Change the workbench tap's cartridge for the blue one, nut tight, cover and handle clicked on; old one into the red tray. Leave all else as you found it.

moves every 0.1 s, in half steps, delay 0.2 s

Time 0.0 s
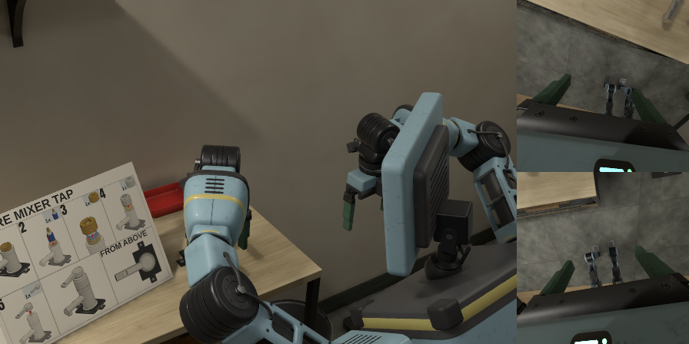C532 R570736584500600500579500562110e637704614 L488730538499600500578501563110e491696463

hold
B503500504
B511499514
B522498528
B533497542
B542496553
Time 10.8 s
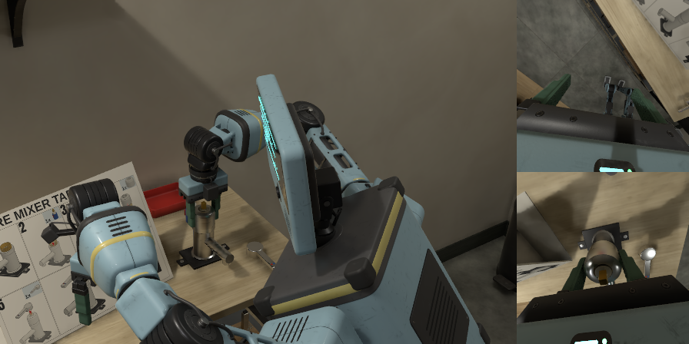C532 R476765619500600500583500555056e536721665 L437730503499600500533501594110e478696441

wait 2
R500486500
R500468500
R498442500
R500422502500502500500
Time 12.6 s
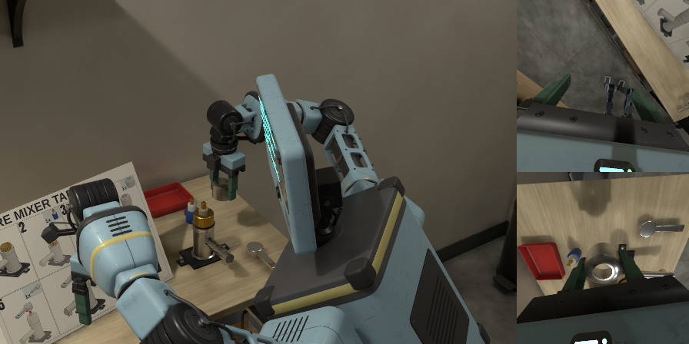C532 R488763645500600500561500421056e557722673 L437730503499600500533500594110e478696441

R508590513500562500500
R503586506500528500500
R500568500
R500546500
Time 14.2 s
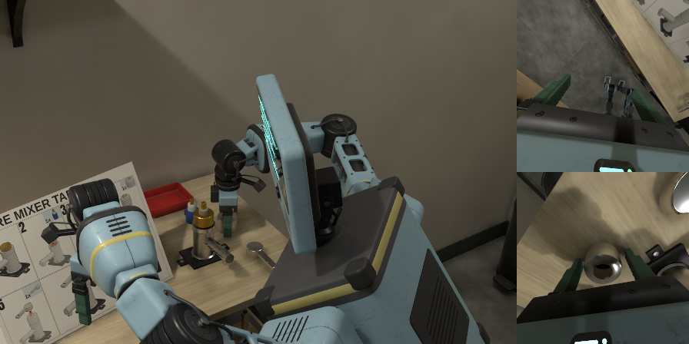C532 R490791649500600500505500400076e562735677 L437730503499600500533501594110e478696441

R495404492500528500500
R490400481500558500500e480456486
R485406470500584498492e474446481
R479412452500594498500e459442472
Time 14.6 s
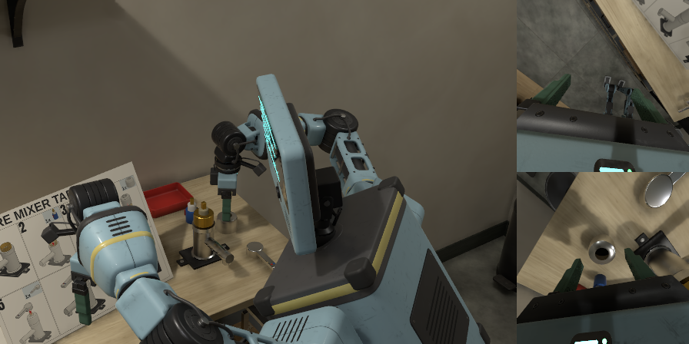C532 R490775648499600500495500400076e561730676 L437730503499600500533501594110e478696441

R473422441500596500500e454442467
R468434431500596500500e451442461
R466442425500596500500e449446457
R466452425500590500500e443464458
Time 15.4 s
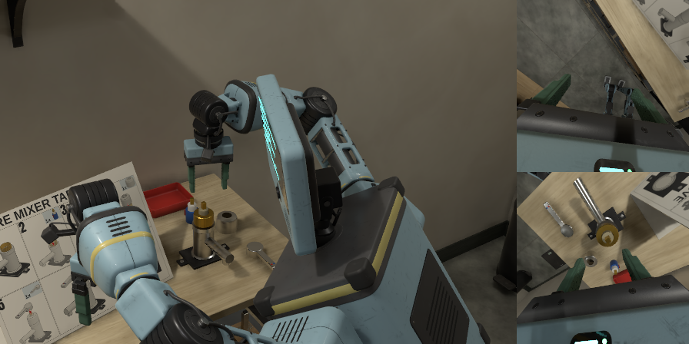C532 R478745623500600500401500483068e541710662 L437730502499600500533501594110e478696441

R500578496500562500500
R500570500498540500500
R500552500498516502500
R500528500500504502500
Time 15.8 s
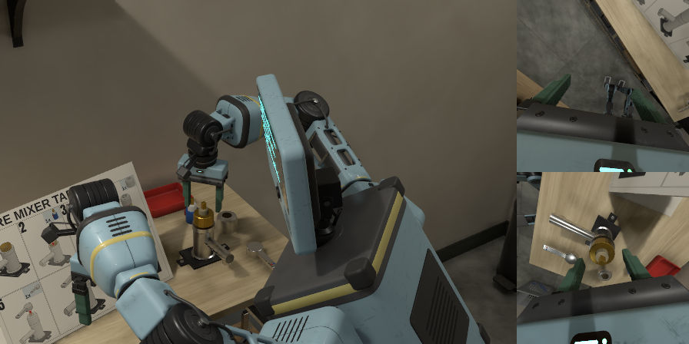C532 R476755619500600501404500527068e538713662 L437730503499600500533501594110e478696441

R502512500
R500502500
hold
hold
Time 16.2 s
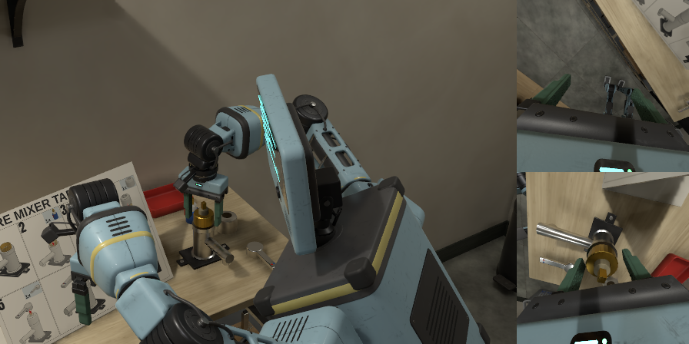C532 R476765619500600500408500539068e538716664 L437730503499600500533501594110e478696441

hold
R500498498500500500460
R500498496500498498460
R500498498500498498460
R498500500500500502460
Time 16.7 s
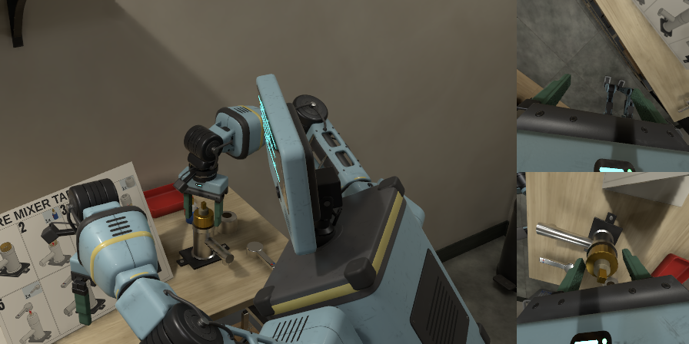C532 R476765618500600500408500539063e538716664 L437730503499600500533501594110e478696441

R498500500500500502490
R498500500500500500490
R498500500500500500490
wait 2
R498500500500470500500
R498500500500436500500e498506502
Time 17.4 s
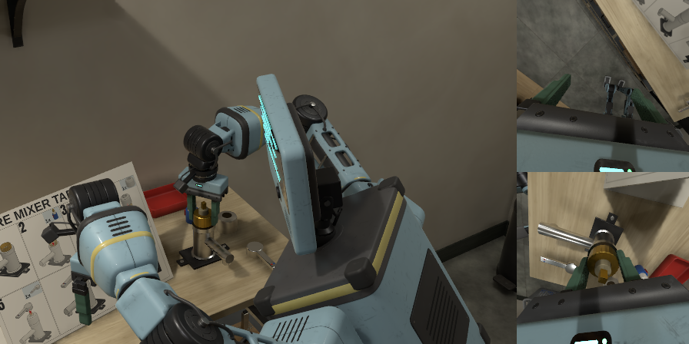C532 R477764618500600500408500538049e538716663 L437730503499600500533501594110e478696441

R498500500498410500500
R498500500498392500500
R498500500498382500500e494516503
R496500500500382500500
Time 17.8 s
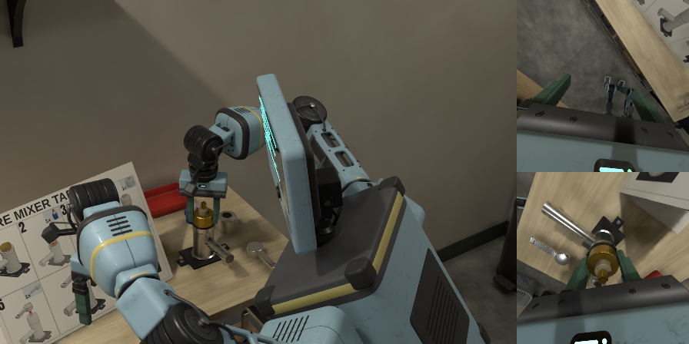C532 R477764618500600500400500498049e537717664 L437730503499600500533501594110e478696441

R496500500500384500500
R496500498500382500500
R496500498500380500500e492514501
R496500498498382500500
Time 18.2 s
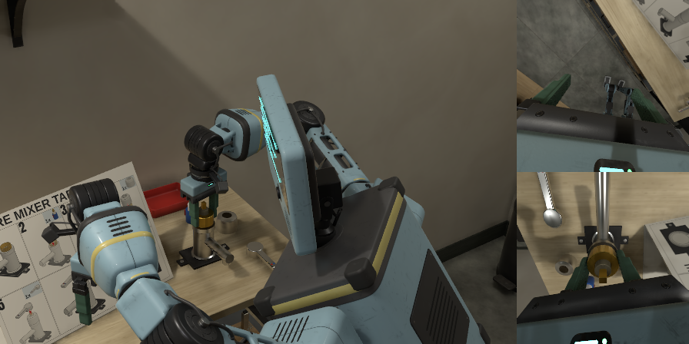C532 R477764618500600500438500422049e536721665 L437730503499600500533501594110e478696441

R496500498498382500500
R496500498500382500500e492512499
R496498496500382500500
R496498496500380498500
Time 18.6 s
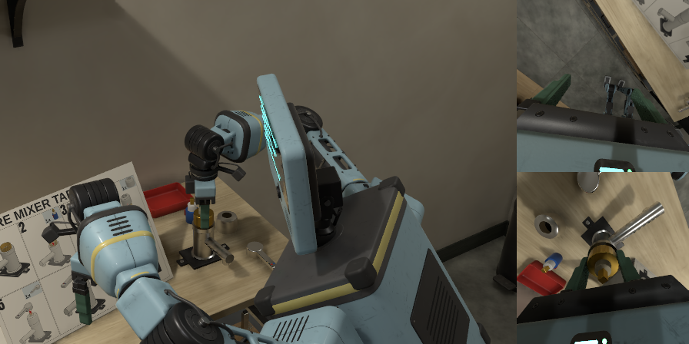C532 R477764619500600500522500402049e535725666 L437730503499600500533501594110e478696441

R496498496500382498500e492512499
R496498496498382500500
R496498496498382500500
R497498494498380498500e494510499
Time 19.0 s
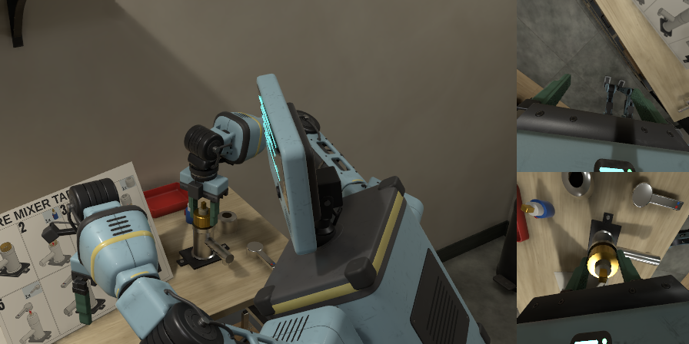C532 R477764619500600501590500455049e534728666 L437730503499600500533501594110e478696441

R497498494498382498500
R497498494498382498500
R498498496500382498500
R500498496500382498500e494510499
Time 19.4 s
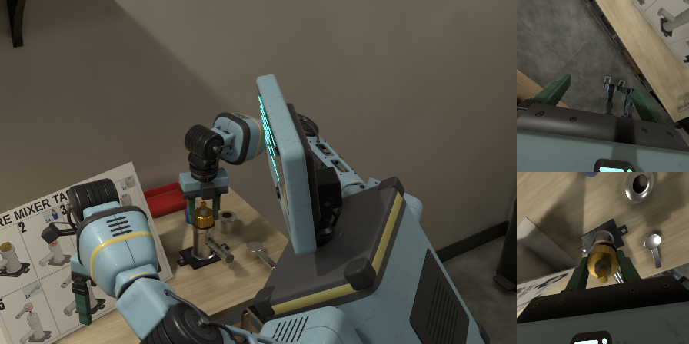C532 R477764619499600501591500541049e533730666 L437730503499600500533501594110e478696441

R500498496500382498500
R500498496500384498500e491504495
R500498496500400500500e500488498 Le500500500
R500498496500420500500
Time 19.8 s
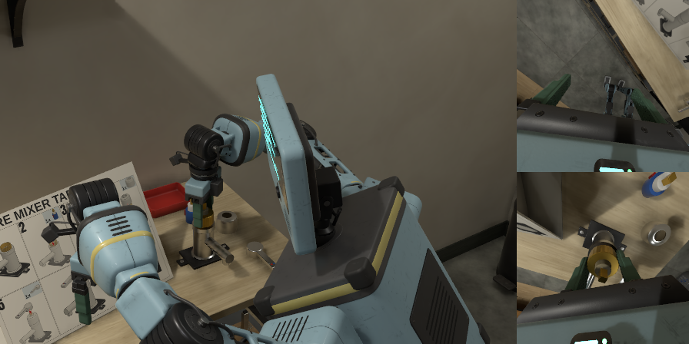C532 R476764619500600500537500593049e532734666 L437730503499600500533501594110e478696441

R500498498500454500500
R500498498500484500500
hold
hold
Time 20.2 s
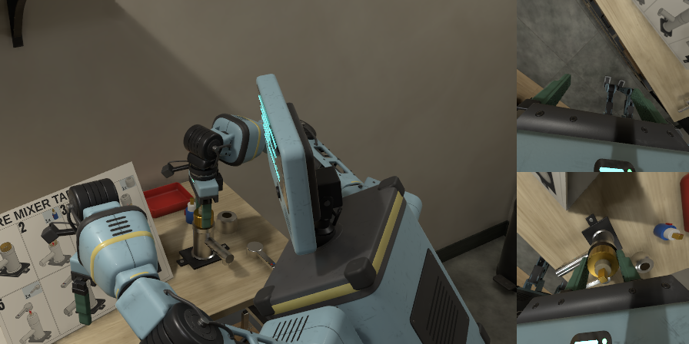C532 R476764618500600500469500595049e532733666 L437730503499600500533501594110e478696441

R500498498500544500510e506482499
R500500500500592500500e510464497
R500500500500612500500
R500500500500616500500e506478497
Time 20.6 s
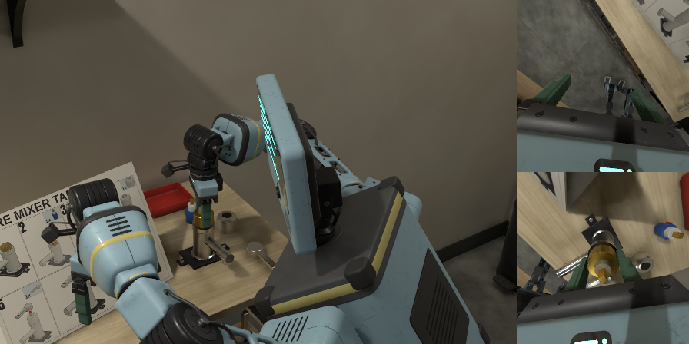C532 R476764618500600500472500596049e532731666 L437730503499600500533501594110e478696441

R500500502500616500500
R500498500500616500500
R500500500500618500500e506482497
R500502500500618500500
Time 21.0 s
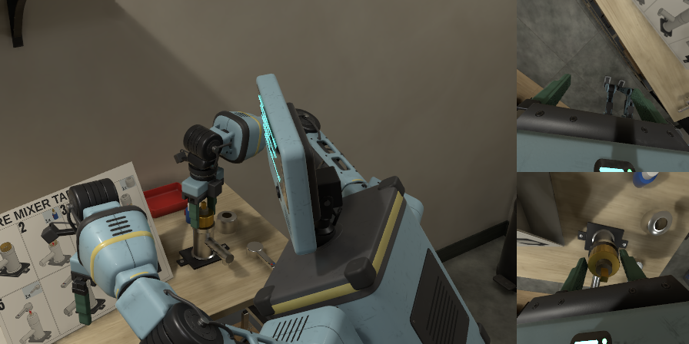C532 R476764618500600500562500578059e534726666 L437730503499600500533501594110e478696441

R500500500500614500500
R500500500500610500500
R500500500500612500500
R500500500500614500500
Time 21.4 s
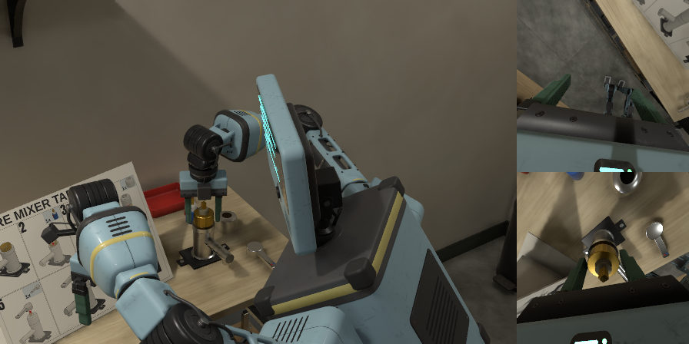C532 R476764618500600500600500501059e535723665 L437730502499600500533501594110e478696441

R500498500500616500500e506480495
R500500500500618500500
R500500500502618500500
R500500500502618500500
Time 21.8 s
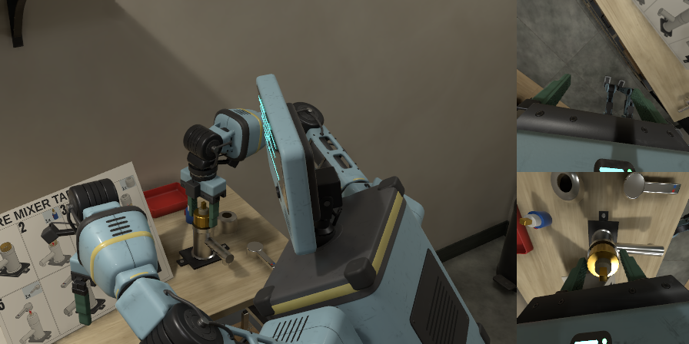C532 R476764618500600500566500425059e536720665 L437730503499600500533501594110e478696441

R500500500500616500500e508480495
R500500500500616500500
R500498502500618500500
R500500500500618500500e507478493
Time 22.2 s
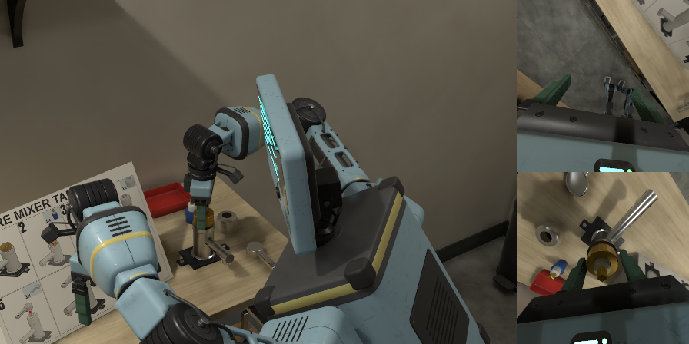C532 R476764618500600500482500402059e537717664 L437730503499600500533501594110e478696441

R500500500502614500500
R500500500502606500460
R500500500500574500460
R500500500500530500460
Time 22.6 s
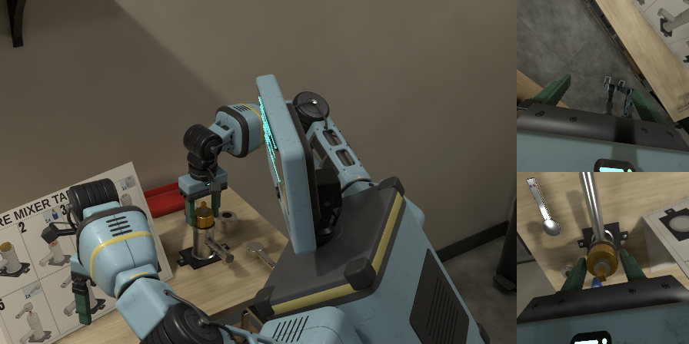C532 R476764618500600500413500451059e539712662 L437730503499600500533501594110e478696441

R498500498500484500490e491526509
R498498500500448500490e486546516
R498498500500418500490
R498498498498396500500
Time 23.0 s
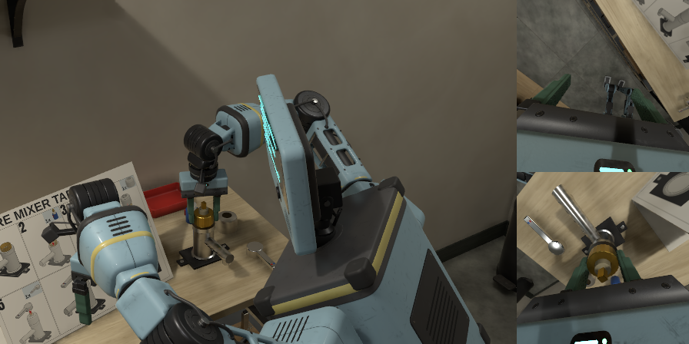C532 R477764618500600500402500481049e538714663 L437730503499600500533501594110e478696441

R498498498498386500500
R498498498498382500500e496512502
R498498498498384500500
R498498498498384500500
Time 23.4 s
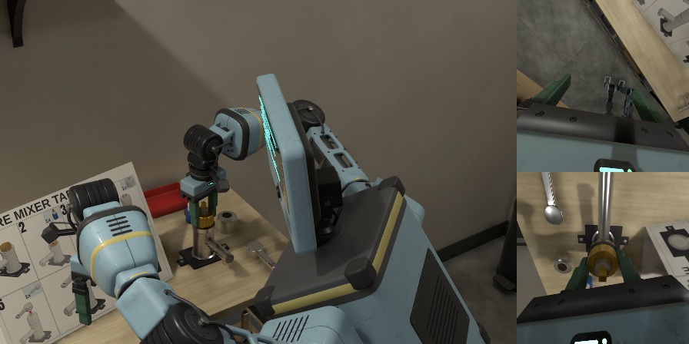C532 R477764618500600500442501419049e536720665 L437730503499600500533501594110e478696441

R498498498498386500500e498508502
R498498498498390500500
R498498498498390500500
R498498498498386498500e494512501
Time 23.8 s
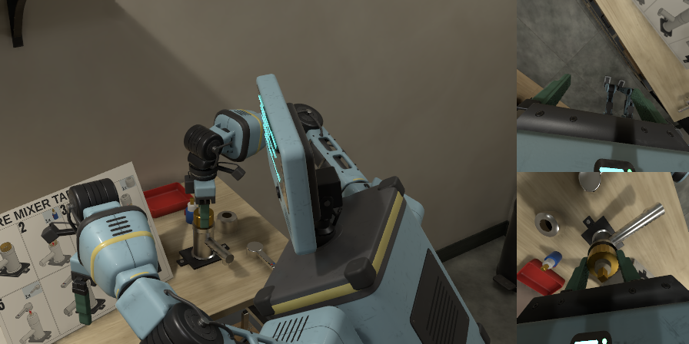C532 R477764618500600501523501403049e536722665 L437730503499600500533501594110e478696441

R498498498498384498500
R498498498498384498500
R498498498498384498500e494514501
R498498498498382498500
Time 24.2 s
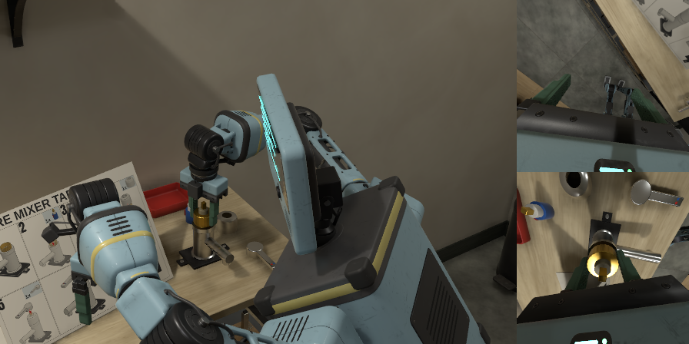C532 R477764618499600501588501452049e535725665 L437730503499600500533501594110e478696441

R498498498500382498500
R498498498500384498500e492514499
R498498498500384498500
R498498498500382498500e492508497
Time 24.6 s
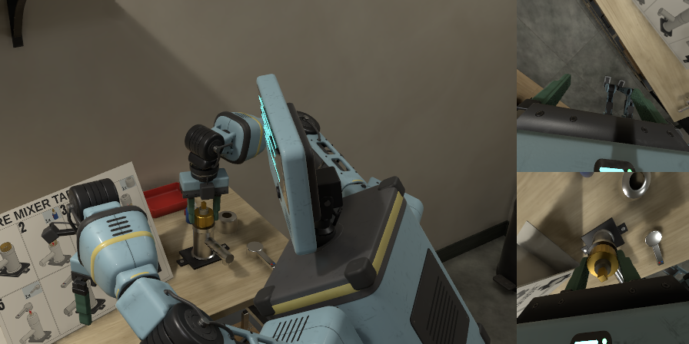C532 R477764618499600500593501536049e534729666 L437730503499600500533501594110e478696441

R498498498500384498500
R498498498500384498500
R498498498502394500500e496498496
R498498498500412500500e502486498
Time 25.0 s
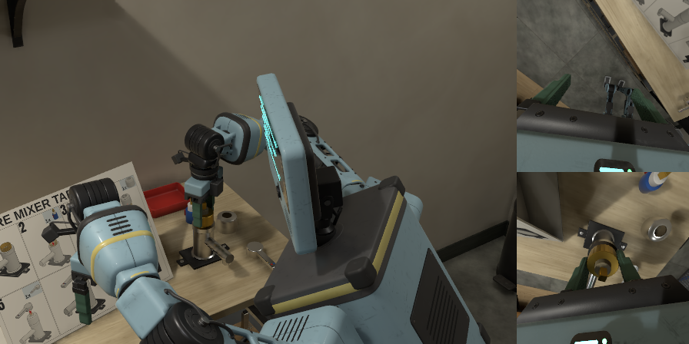C532 R477764618499600500533500594049e533731666 L437730503499600500533501594110e478696441

R498498498500442500500
R498498498500474500500
hold
hold
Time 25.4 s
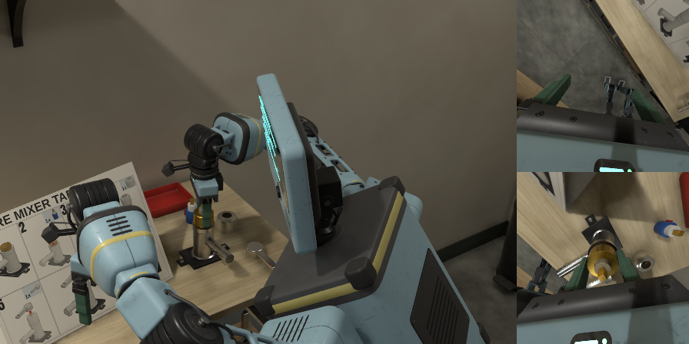C532 R477764618500600500471500596049e533731666 L437730503499600500533501594110e478696441

R500500500500500500500
hold
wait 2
R498498498500544500510
R498498498502590500500e504480498
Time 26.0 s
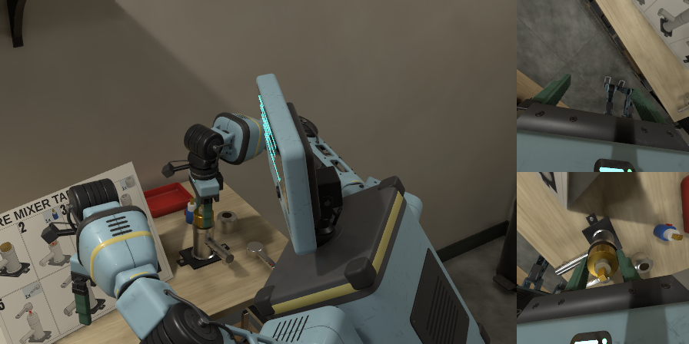C532 R477764618500600500469500595049e533731666 L437730503499600500533501594110e478696441

R500498500502608500500e512462497
R500498500500616500500
R500500502500618500500e508482499
R500500502500618500500
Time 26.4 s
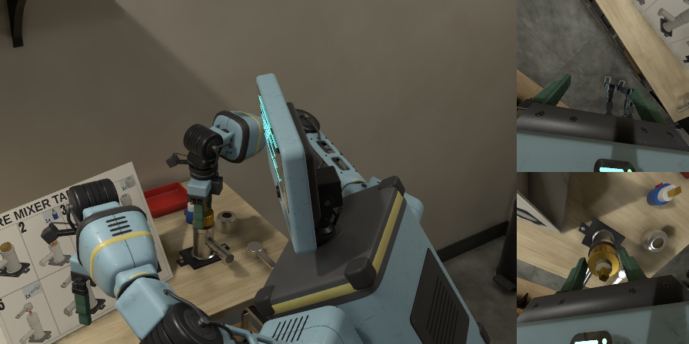C532 R477764618500600500533500594059e534727665 L437730502499600500533501594110e478696441

R500500500500618500500e506482497
R500500500500616500500
R500498500500612500500
R500500500500610500500
